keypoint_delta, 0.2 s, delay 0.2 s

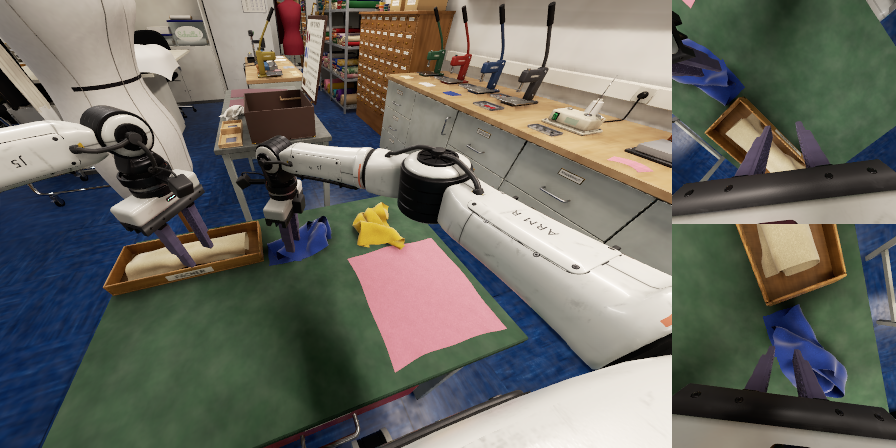R -120 464 422, 0 100 0, 19 0 98, 33. L -303 378 316, 0 100 0, -30 0 -95, 44. Base. Head -17 43. Camera 1298, 0 68 73, 100 0 0

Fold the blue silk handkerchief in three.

R500525500502500499497501500 L500500500 B500500500
